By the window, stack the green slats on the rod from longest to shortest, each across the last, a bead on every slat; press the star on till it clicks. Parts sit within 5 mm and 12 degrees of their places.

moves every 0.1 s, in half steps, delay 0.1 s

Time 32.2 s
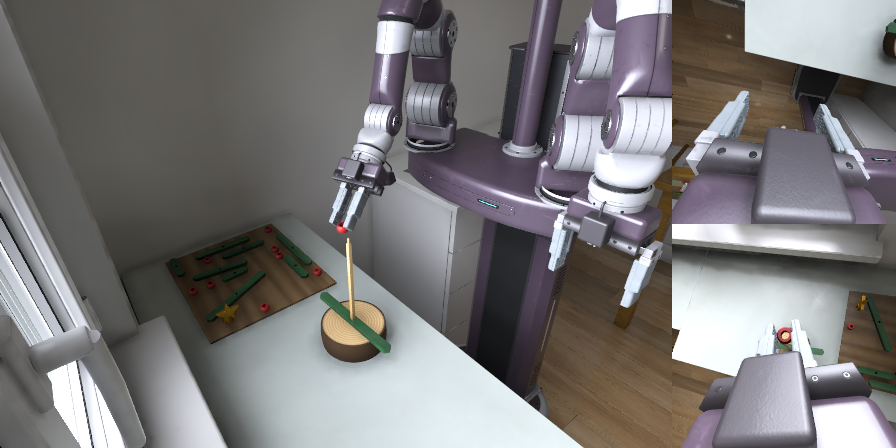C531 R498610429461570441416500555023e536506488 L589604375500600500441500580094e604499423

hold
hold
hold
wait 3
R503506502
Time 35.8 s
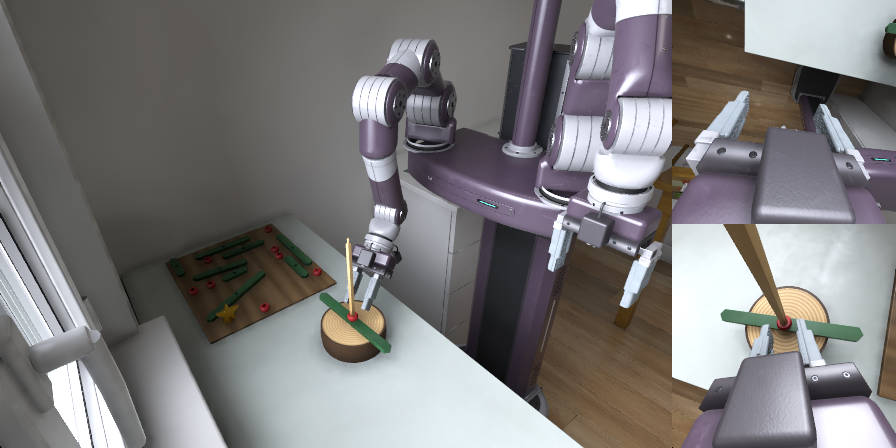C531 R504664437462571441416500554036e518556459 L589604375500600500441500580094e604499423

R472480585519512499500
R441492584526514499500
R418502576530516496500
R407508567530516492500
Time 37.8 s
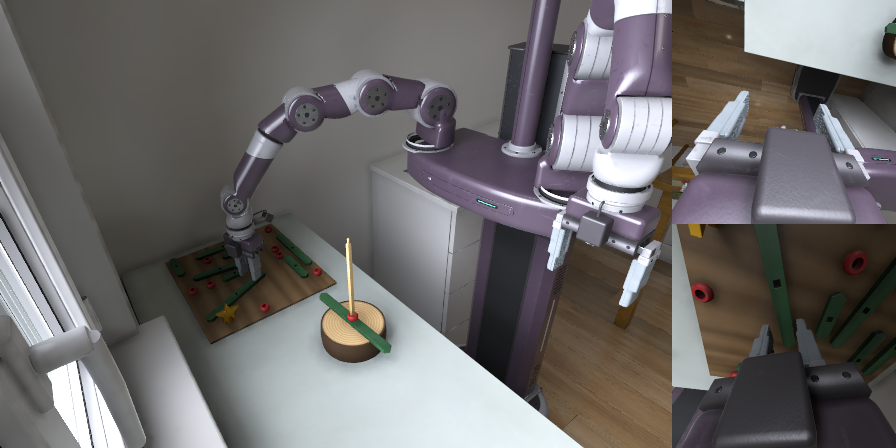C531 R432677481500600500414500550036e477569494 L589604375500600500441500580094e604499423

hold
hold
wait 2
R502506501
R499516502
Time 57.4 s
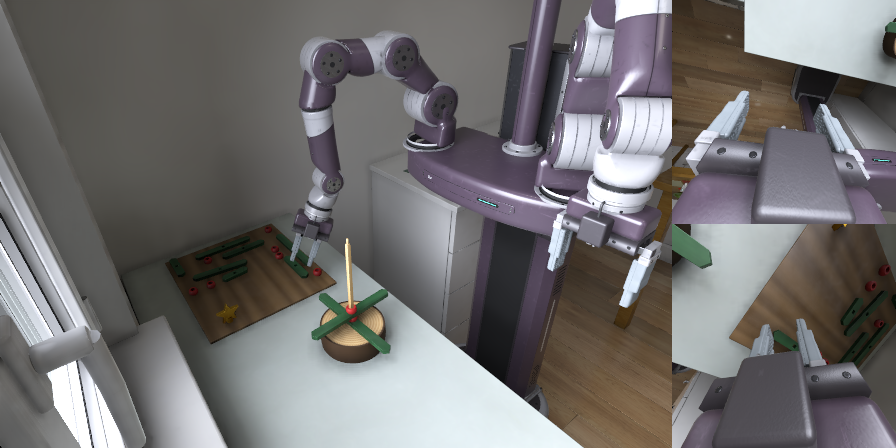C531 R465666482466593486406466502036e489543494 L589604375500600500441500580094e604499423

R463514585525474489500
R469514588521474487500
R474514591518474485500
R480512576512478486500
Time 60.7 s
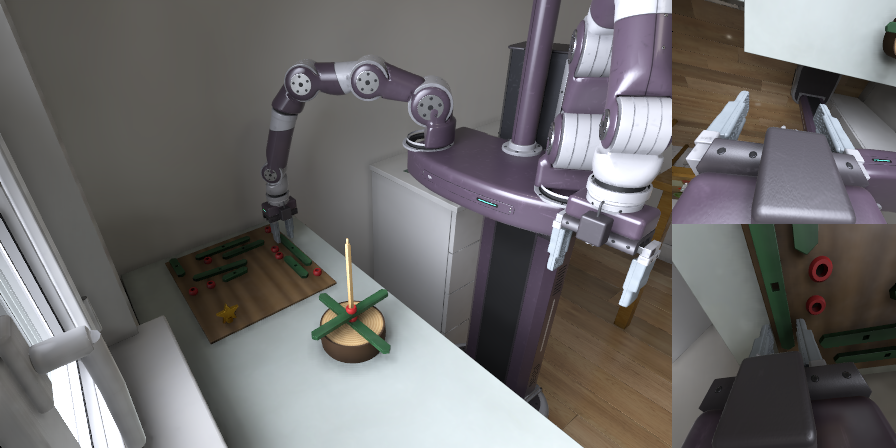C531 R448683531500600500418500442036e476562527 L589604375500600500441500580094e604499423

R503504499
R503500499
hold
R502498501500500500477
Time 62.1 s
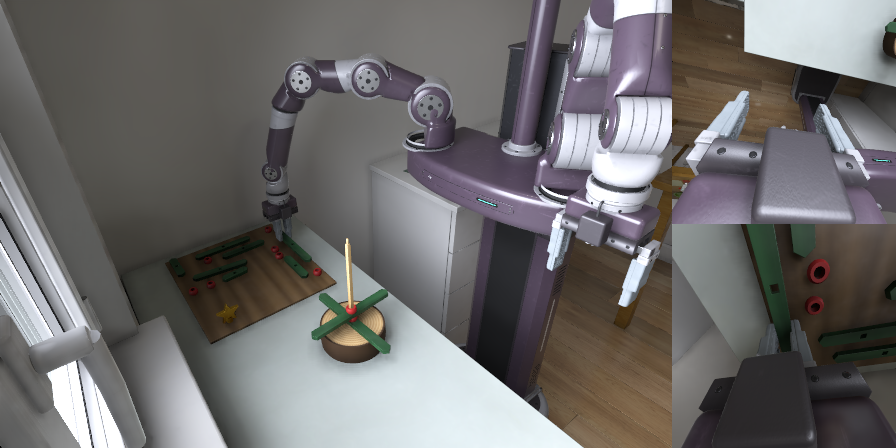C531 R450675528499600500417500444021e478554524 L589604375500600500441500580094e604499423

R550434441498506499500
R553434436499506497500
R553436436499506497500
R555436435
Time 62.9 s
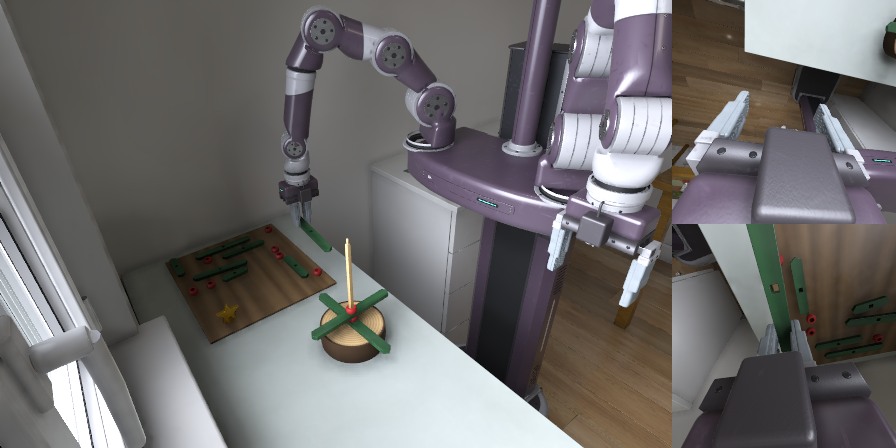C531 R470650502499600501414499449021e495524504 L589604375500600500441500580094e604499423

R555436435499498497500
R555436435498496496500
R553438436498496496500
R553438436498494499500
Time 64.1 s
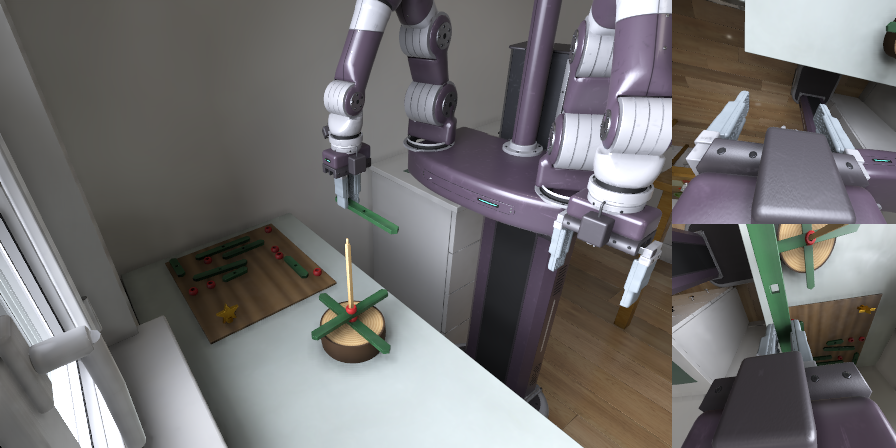C531 R503614460499600501421500438021e533502492 L589604375500600500441500580094e604499423

R521498475499496497500
R510500490
hold
hold
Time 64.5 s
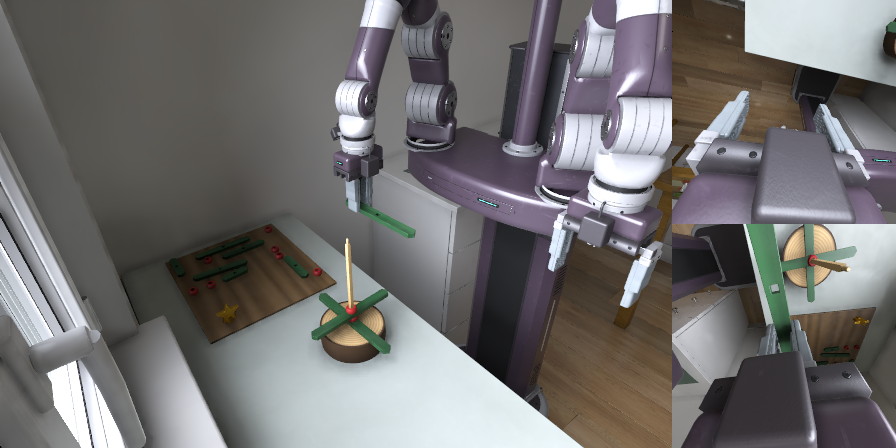C531 R507613455500600501423500436021e534502490 L589604375500600500441500580094e604499423

hold
hold
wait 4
R499500502
R498500503
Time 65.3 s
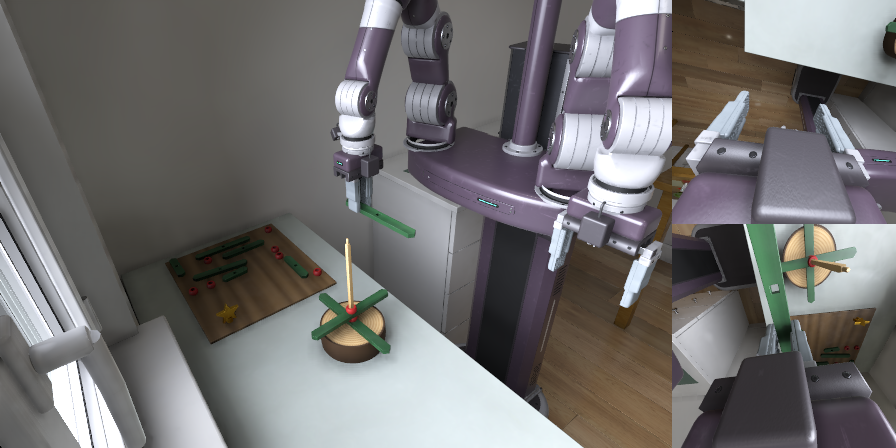C531 R507614455500600500423500436021e534503490 L589604375500600500441500580094e604499423

hold
R501498503
hold
R498498499
R484498488
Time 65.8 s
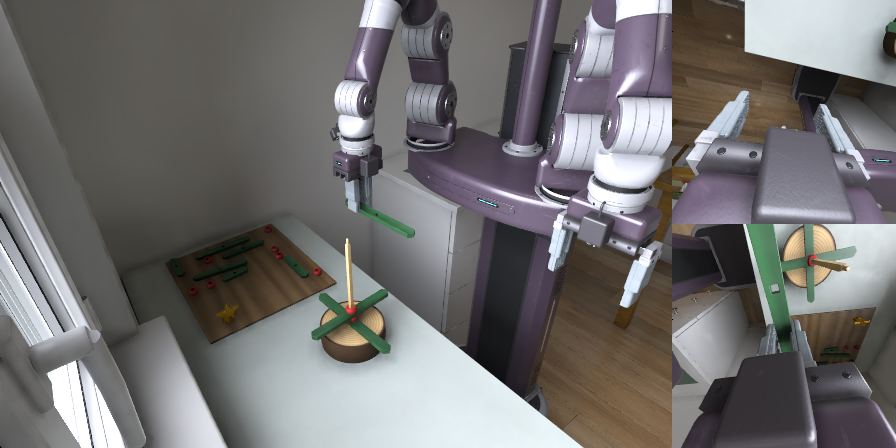C531 R507613455500600500423500436021e534503490 L589604375500600500441500580094e604499423

R468498475
R451500461
R440502452
R447504456
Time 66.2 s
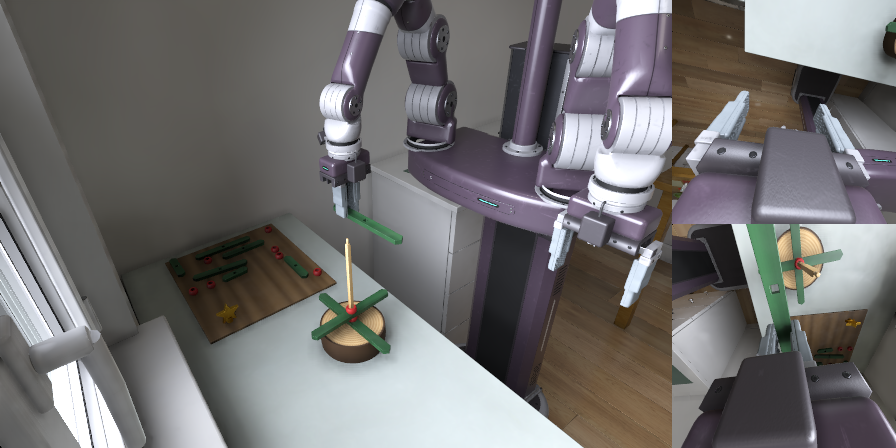C531 R497614447501600501423501436021e527507484 L589604375500600500441500580094e604499423

R460506466
R476506482
R488508493497498501500
R497512498
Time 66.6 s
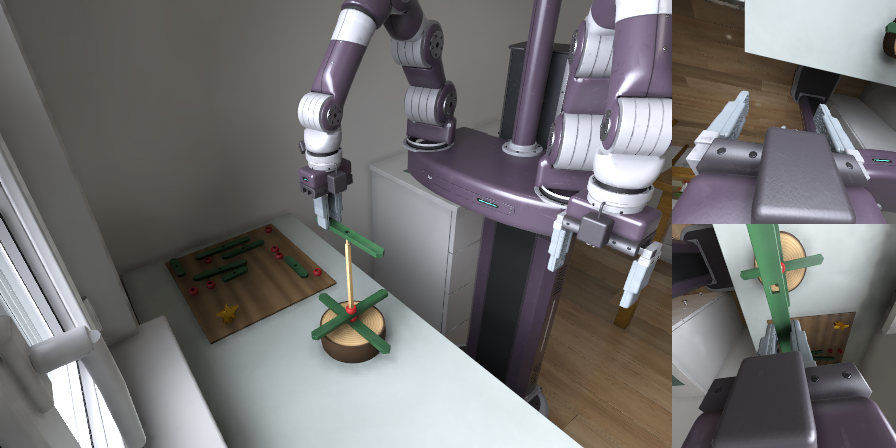C531 R490616442500600500424500436021e523510480 L589604375500600500441500580094e604499423

R499514502499500502500
R501508503
hold
hold
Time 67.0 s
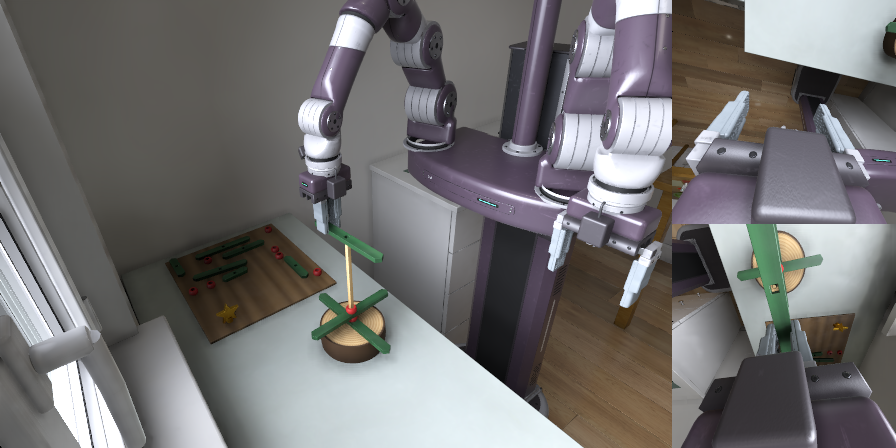C531 R490618441500600500424500436021e523511479 L589604375500600500441500580094e604499423

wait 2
R501504503
R501510503
R502518501
R502526501
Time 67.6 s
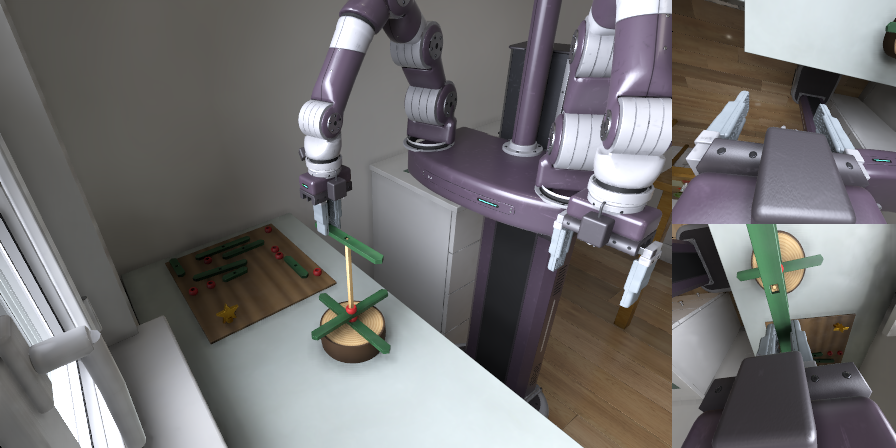C531 R490619441500600500424500436021e522512478 L589604375500600500441500580094e604499423

R501538503
R501548503
R501562503
R501576503
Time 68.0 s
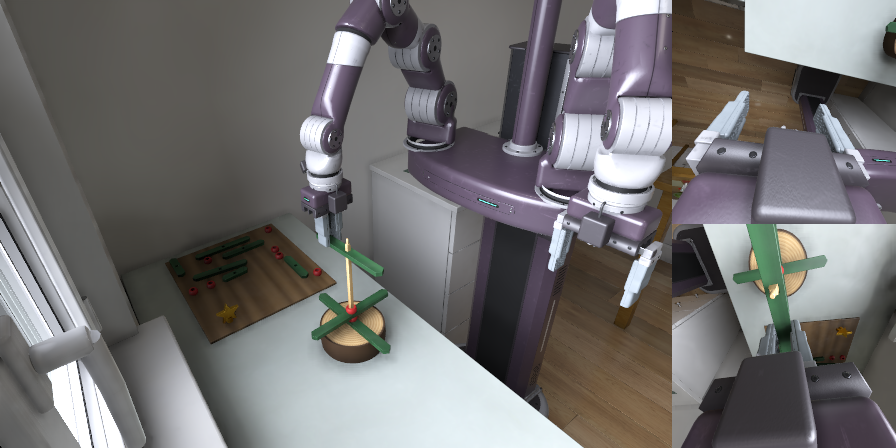C531 R490629441500600500424500436021e518518474 L589604375500600500441500580094e604499423

R499584502
R499586502
R501584503
R501582503
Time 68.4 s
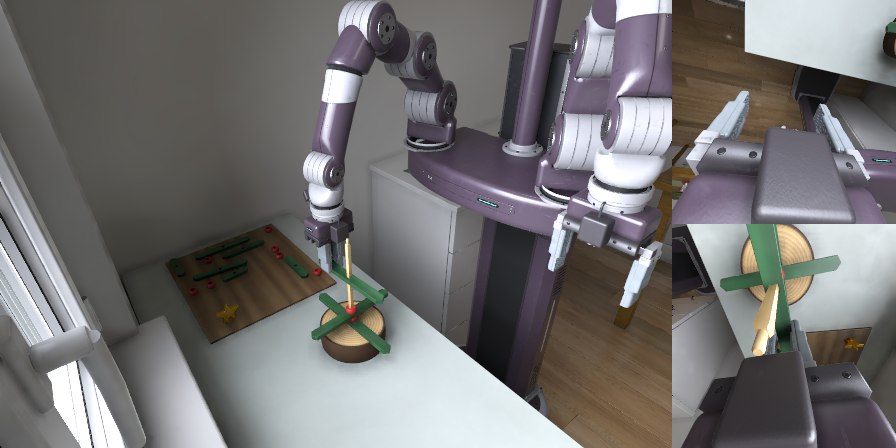C531 R490647441500600500424500435021e512531466 L589604375500600500441500580094e604499423

R499564502
R499544502
R501524503
R501512503500500500512
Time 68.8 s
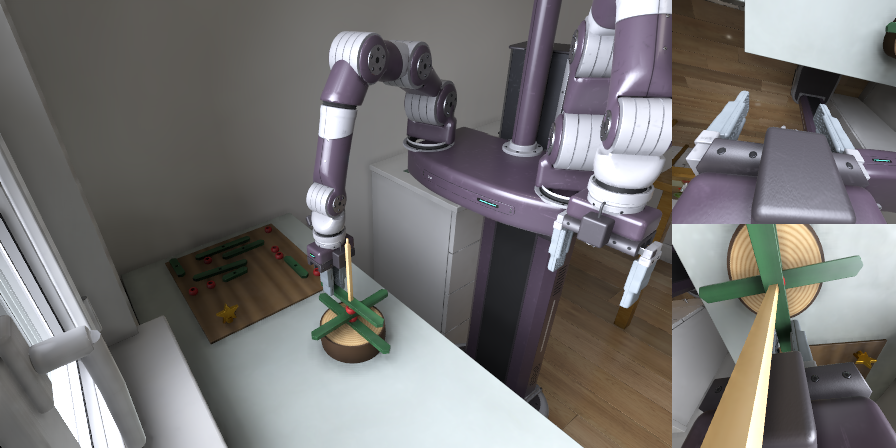C531 R490660441500600500424500435021e509539463 L589604375500600500441500580094e604499423

R501504503500500500500
R499500502
hold
hold
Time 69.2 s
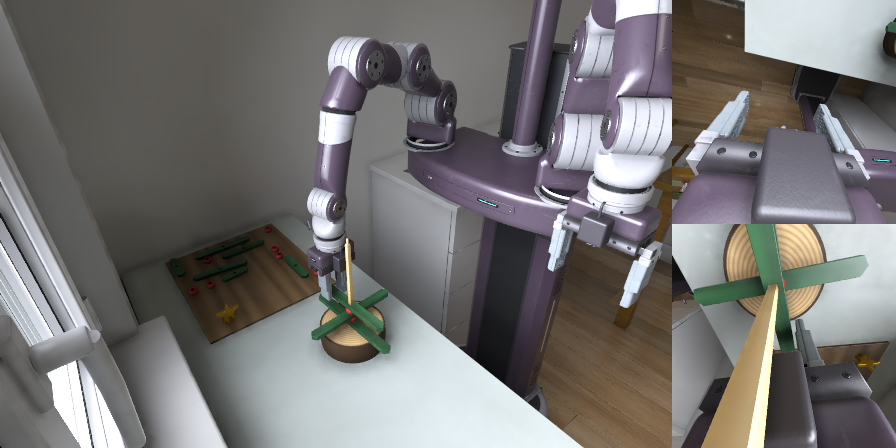C531 R490661441500600500424500436033e508540462 L589604375500600500441500580094e604499423

hold
R498484508
R493472512500502500500
R489474519496510502500
R488484525493520505500
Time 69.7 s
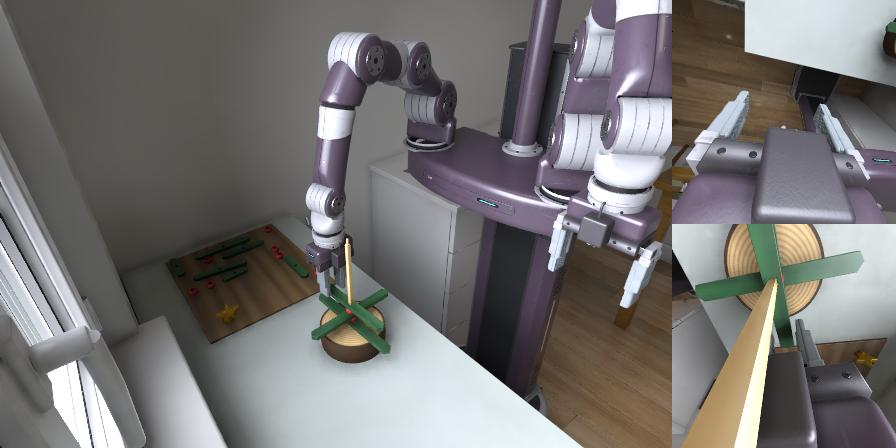C531 R489658443500600499423499437033e508536465 L589604375500600500441500580094e604499423

R488492530492528507500
R485496531491532508500
R484500532489534507500
R486502533489536507500e482494515 Le500502500
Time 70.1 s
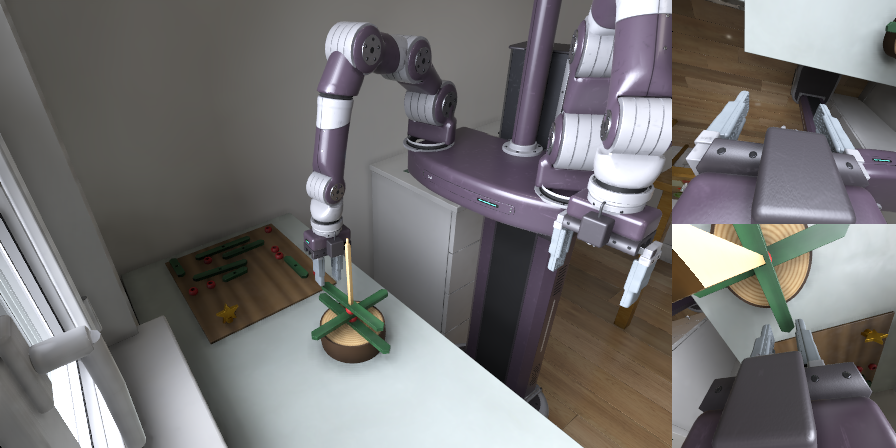C531 R486657450493599492410490458033e506533470 L589604375500600500441500580094e604499423

R486502533488536509500e483496513
R487502532488534509500e483498513 Le500502500
R487504532487534507500
R488506530487532507500
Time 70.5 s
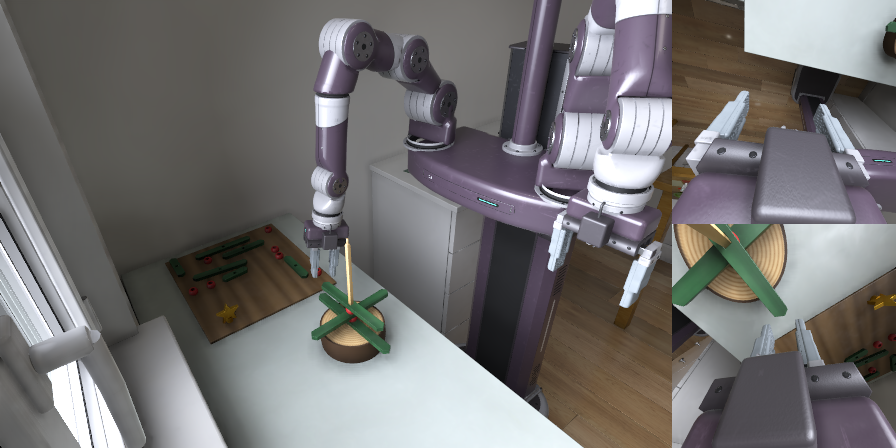C531 R483657455485598487403483481033e503533473 L589604375500600500441500580094e604499423

R488506530487534507500
R487506532486534508500
R489508531486532508500
R492510530484532507500
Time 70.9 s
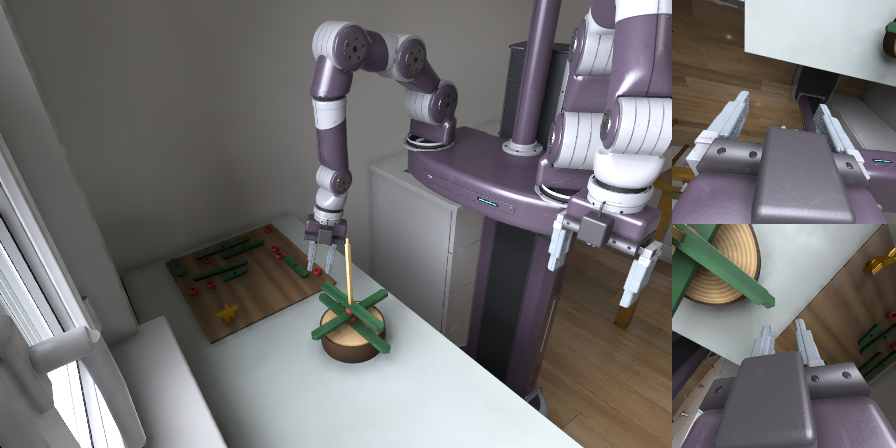C531 R480659461476595482403477508033e500535477 L589604375500600500441500580094e604499423

R492510530484534507500
R494512531485534506500
R495514529484532507500
R495514529483532506500
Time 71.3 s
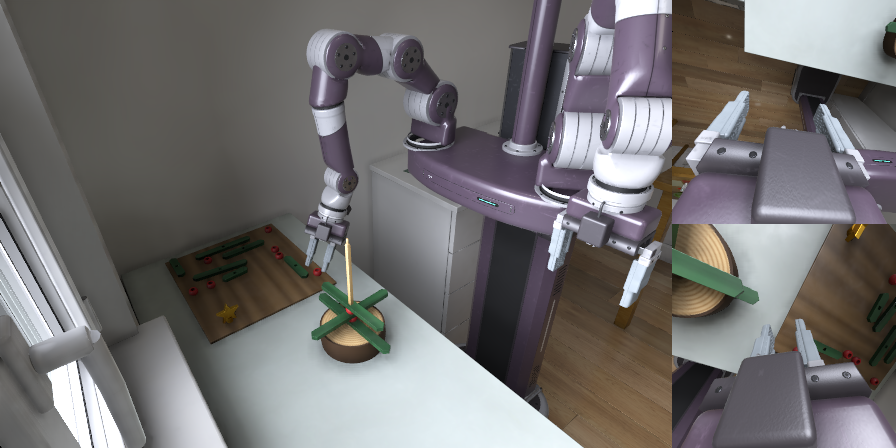C531 R478662467467592479409475534033e496540479 L589604375500600500441500580094e604499423

R496516528483532506500
R498518529482532508500
R498518529482532508500
R498518529481530505500
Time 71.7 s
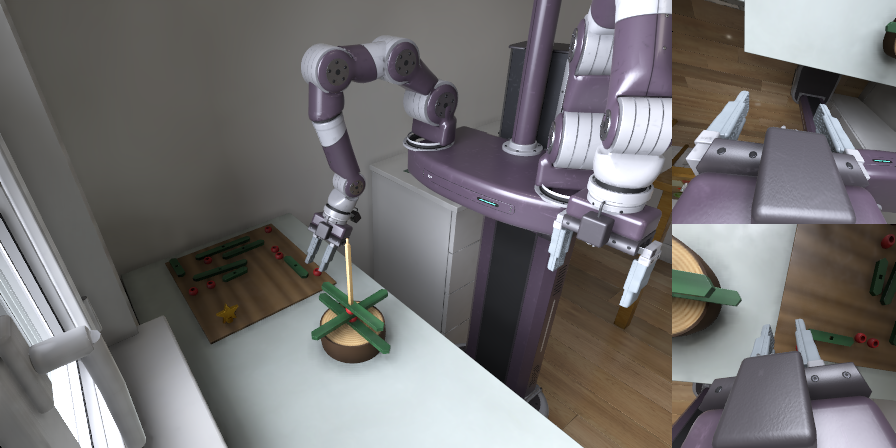C531 R477666474455586476424478561033e492549482 L589604375500600500441500580094e604499423

R498518529480530507500
R498518529480530507500
R497516530480530507500
R497514530480530507500
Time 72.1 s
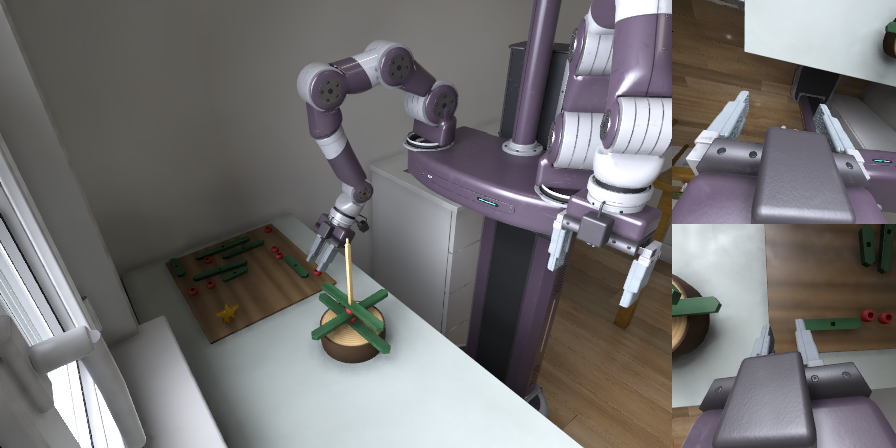C531 R476670480446580475441485579033e488558486 L589604375500600500441500580094e604499423

R495514529480530507500
R495514529480530507500
R495512529482526508500
R495508525484520507500
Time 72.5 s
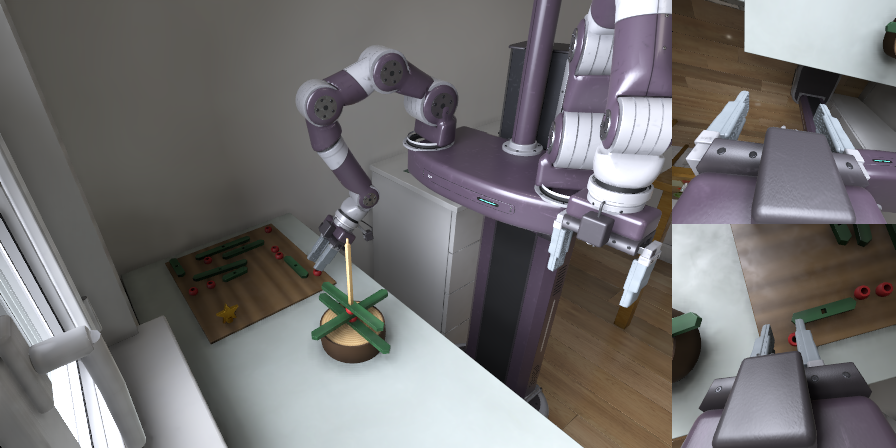C531 R475674486436573476460495592033e486568491 L589604375500600500441500580094e604499423

R497506517489516503500
R499502511494510503500
R502500505497504501500
hold
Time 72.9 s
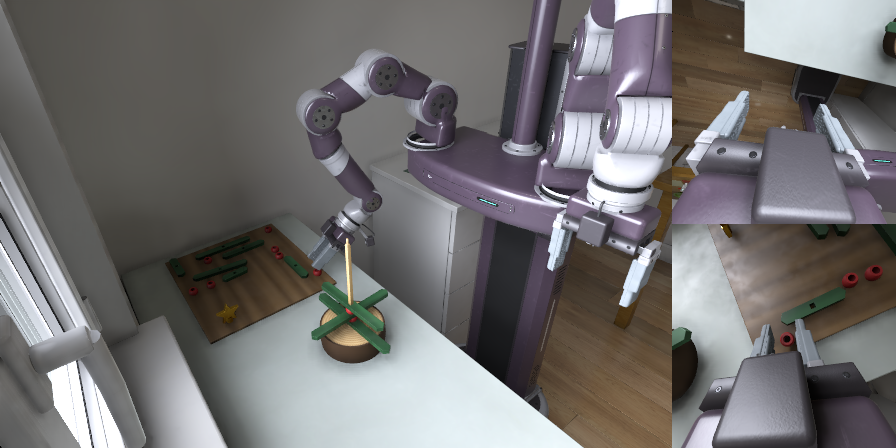C531 R474675489433571477468500595033e486571493 L589604375500600500441500580094e604499423

hold
hold
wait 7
R503508499
R503516499
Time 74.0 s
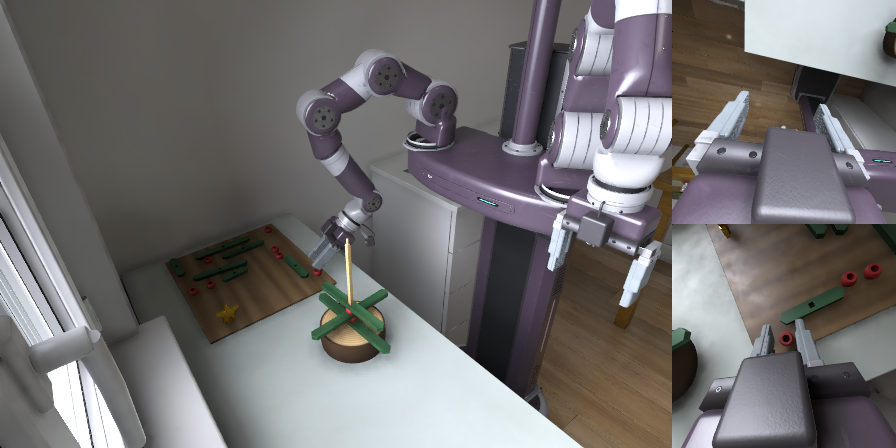C531 R474675488433571477468500595033e486572493 L589604375500600500441500580094e604499423

R503522499
R503526499
R502520501
R502512501
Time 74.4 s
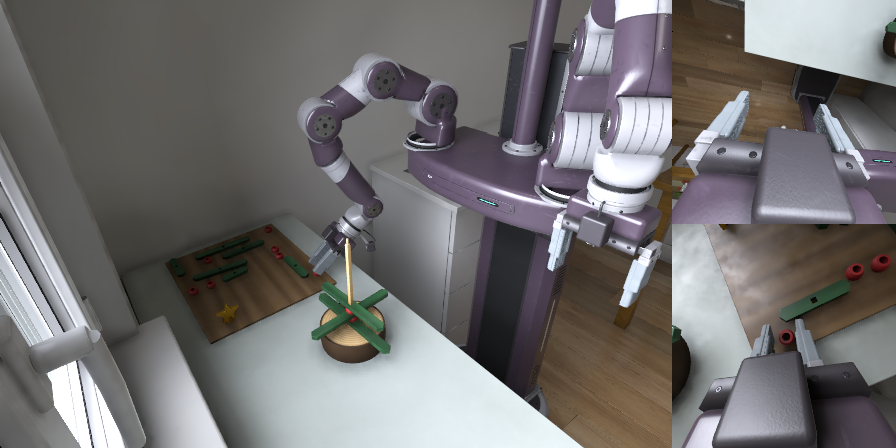C531 R474680488433571477468500595033e486577492 L589604375500600500441500580094e604499423

R502506501
hold
hold
R502498501500500500481
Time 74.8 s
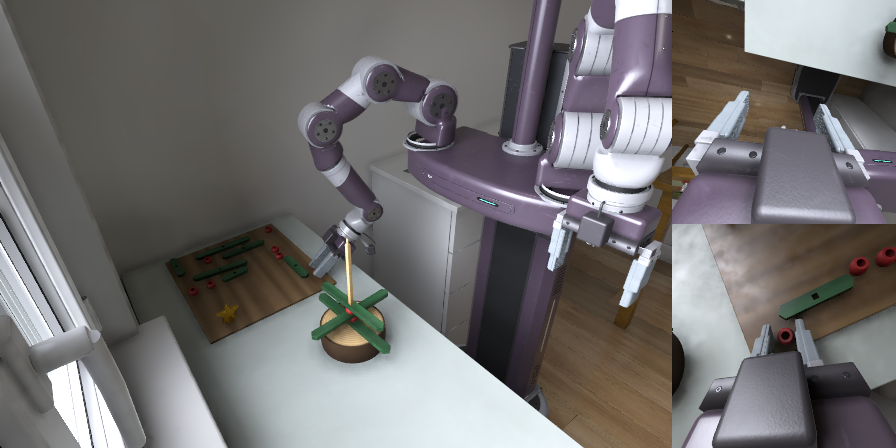C531 R474681488433571477468500595033e486578492 L589604375500600500441500580094e604499423

hold
hold
hold
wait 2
R502484501
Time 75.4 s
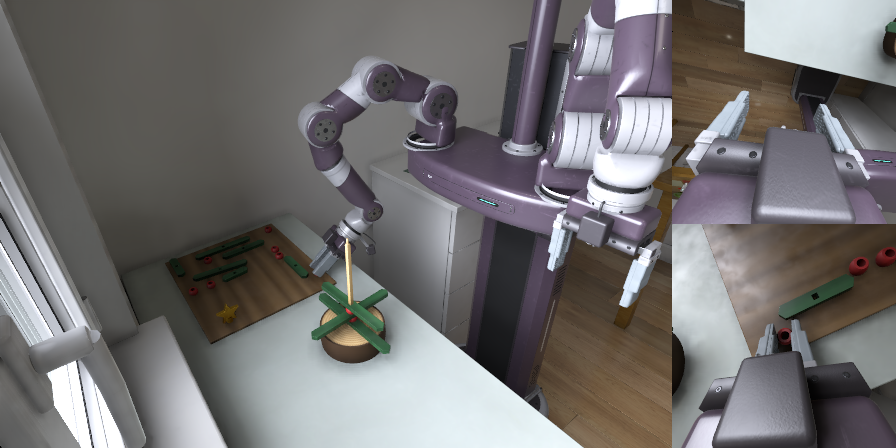C531 R475681488433571477468500595023e486578492 L589604375500600500441500580094e604499423

R502468497500498500500
R505454482500492500500
R508444465499488502500
R511432449499482502500
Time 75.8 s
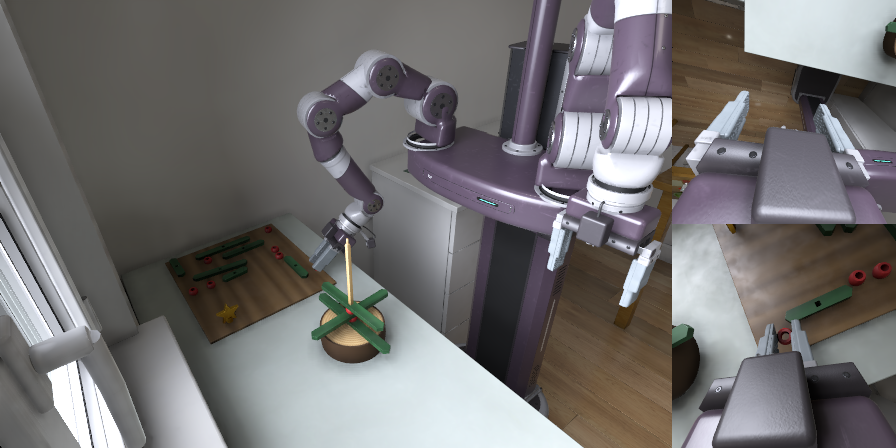C531 R475672484434571474463500593023e488568489 L589604375500600500441500580094e604499423

R511424435499478502500
R515422428500476500500
R515420426500476500500
R515420426500476500500
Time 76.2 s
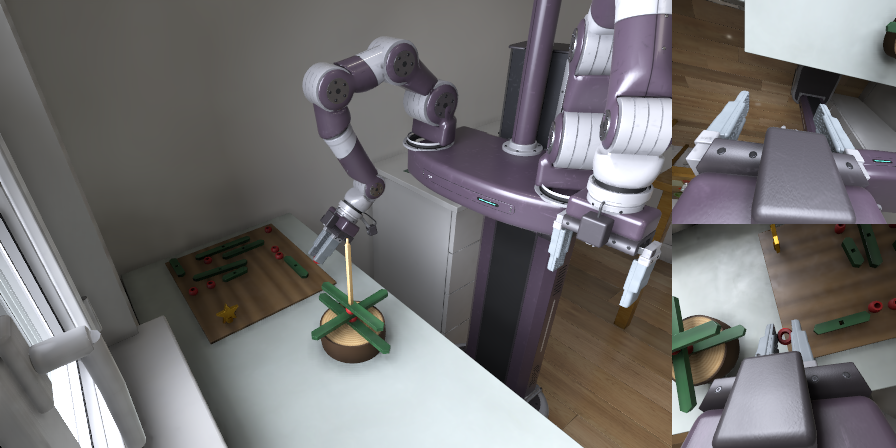C531 R478656470439571464449500586023e496549480 L589604375500600500441500580094e604499423

R516422426497478501500
R516422426497478501500
R516422426498478499500
R515420426500480500500
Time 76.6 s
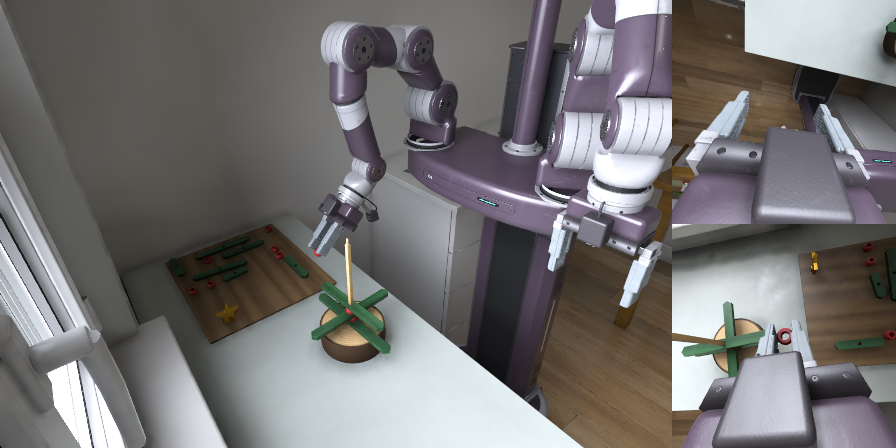C531 R482637452446571454434500576023e508530477 L589604375500600500441500580094e604499423

R515420428500480500500
R517422429498480499500
R522422429498482499500
R528422431500480500500
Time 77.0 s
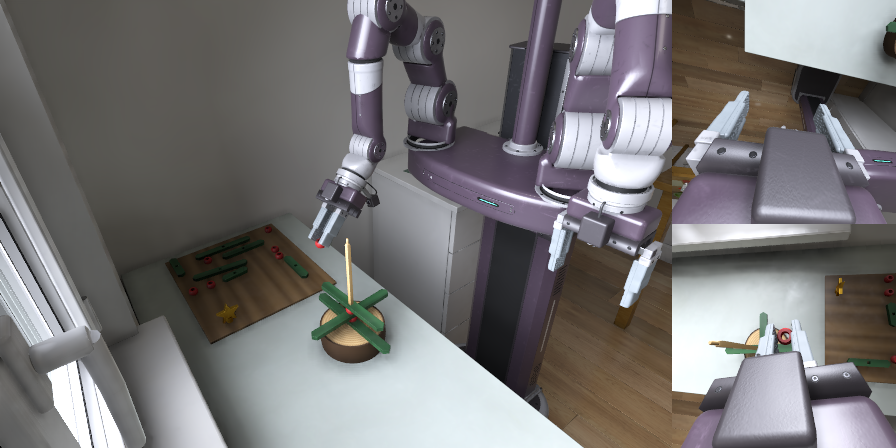C531 R486621437453571447425500566023e522514480 L589604375500600500441500580094e604499423

R538426437500480500500
R549442454498482499500
R557462472498482499500
R547482490498486499500
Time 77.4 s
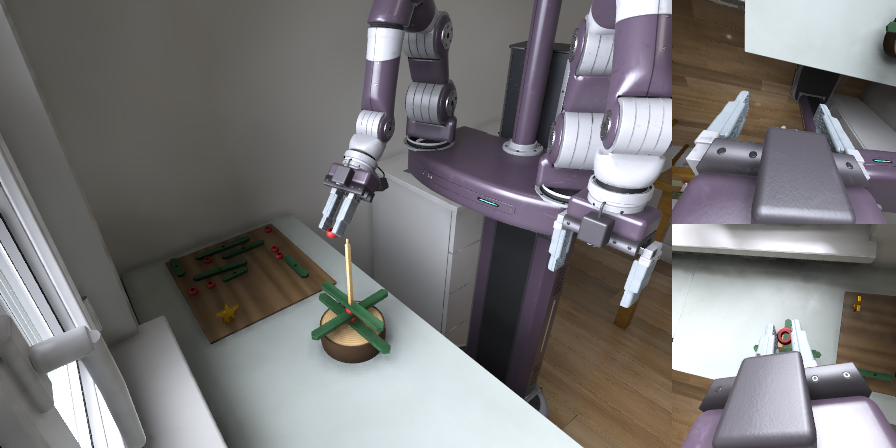C531 R495611428460571442418500557023e533506485 L589604375500600500441500580094e604499423

R531496502500492500500
R514502503
hold
hold
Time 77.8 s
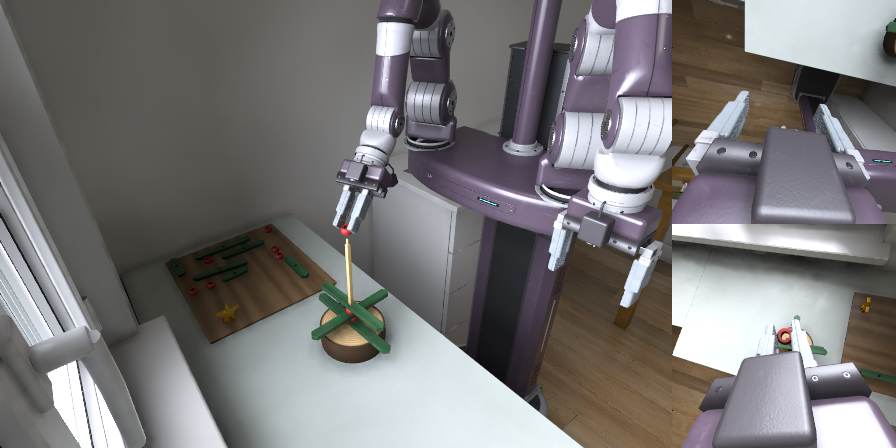C531 R499611428462571440416500554023e535506485 L589604375500600500441500580094e604499423

hold
R501498503
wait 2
R502506504
R503514506
R502516505
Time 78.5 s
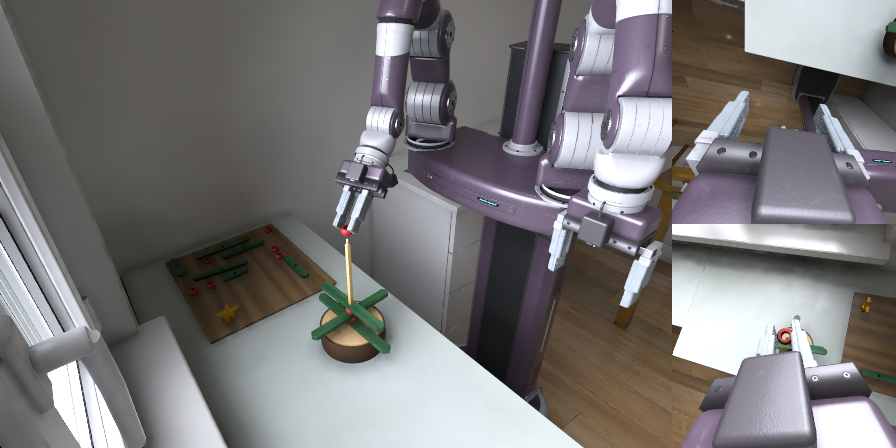C531 R499612429462571441416500554023e534507484 L589604375500600500441500580094e604499423

R501516503
R501518503
R501522503
R500524500
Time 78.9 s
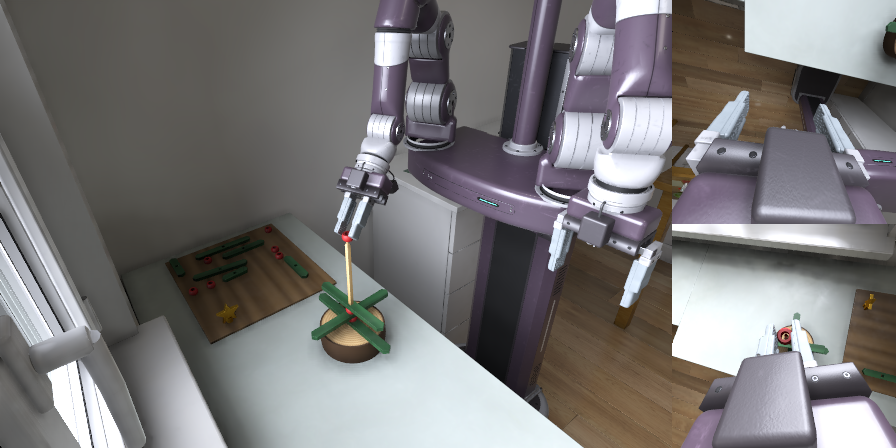C531 R499617429462571440416500554023e532509480 L589604375500600500441500580094e604499423

R500528500
R502542504
R502558504
R501580503
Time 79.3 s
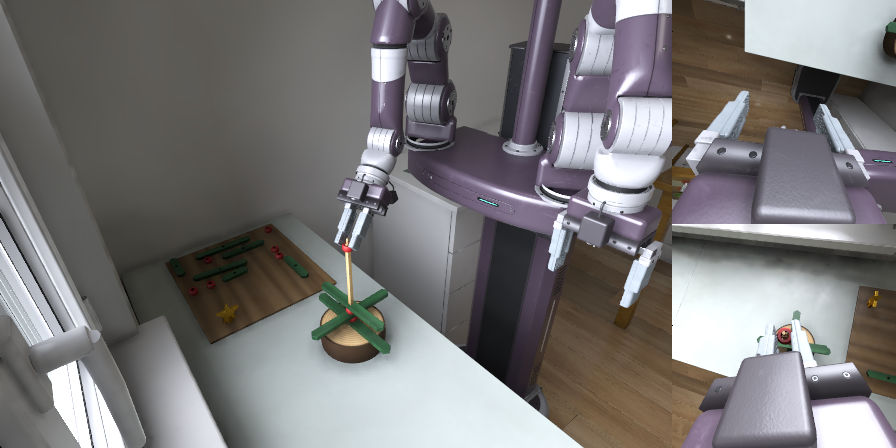C531 R499624429462571441416500554022e527517473 L589604375500600500441500580094e604499423

R499596502
R501604503
R501602503
R501582503
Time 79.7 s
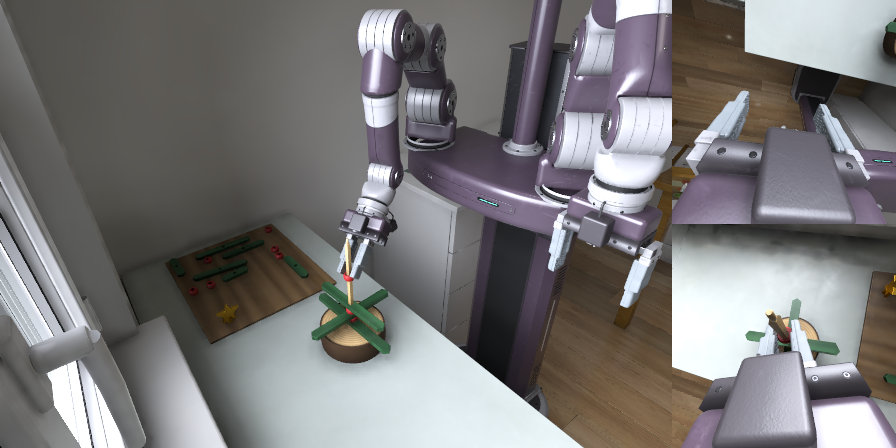C531 R499645429462571441416500554022e520538461 L589604375500600500441500580094e604499423

R502556504
R502530504
R501516503500500500513
R501506503
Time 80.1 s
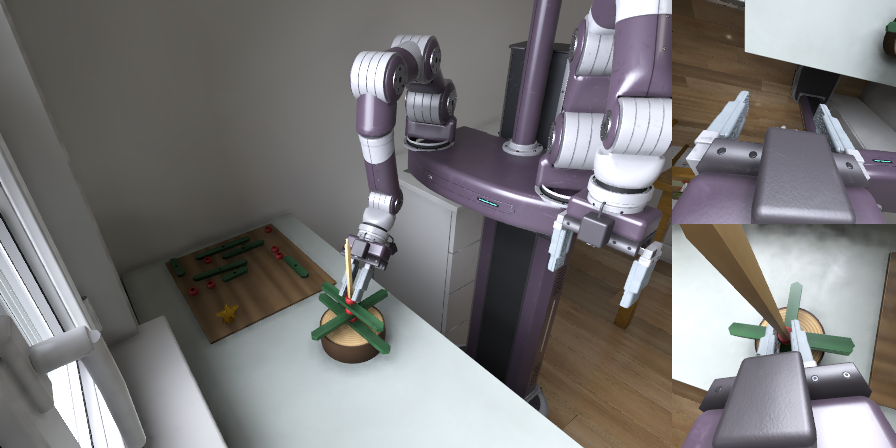C531 R499656429462571440416500554024e518547457 L589604375500600500441500580094e604499423

hold
hold
hold
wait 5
R507492516
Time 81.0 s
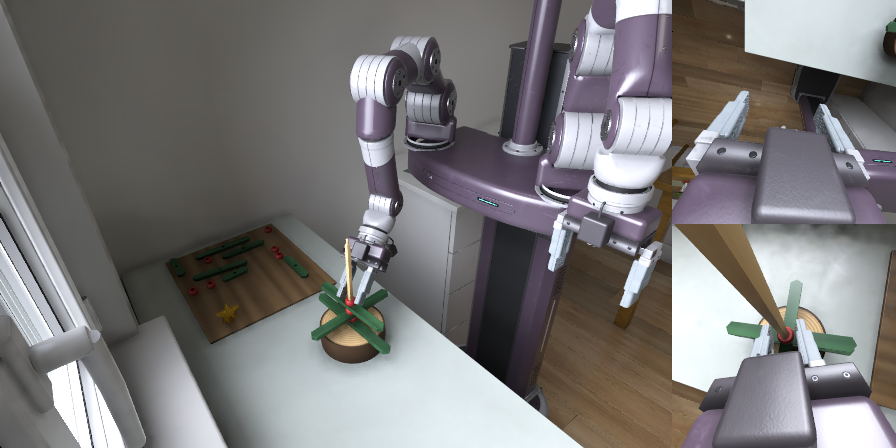C531 R499657429462571441416500554035e518547457 L589604375500600500441500580094e604499423

R516484529
R525476542
R527472554501500498500
R497472570505508498500
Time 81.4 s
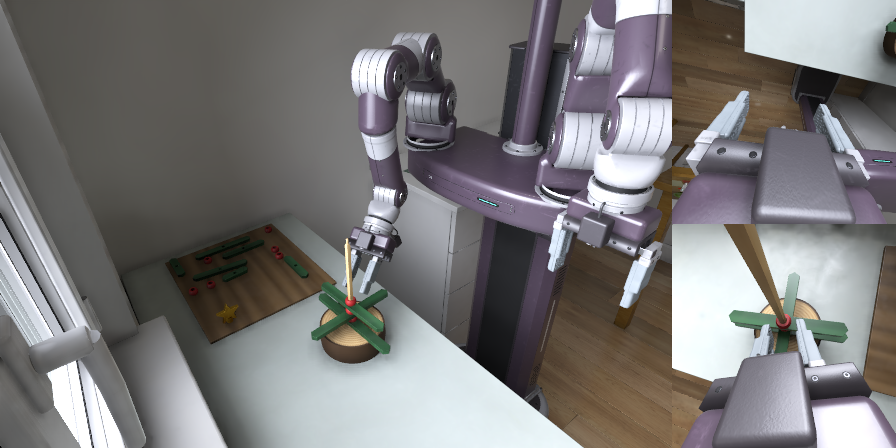C531 R504652439462572442416500554035e518544460 L589604375500600500441500580094e604499423

R460476579511518501500
R426488573513522501500
R405496563516524500500
R395500556517524498500
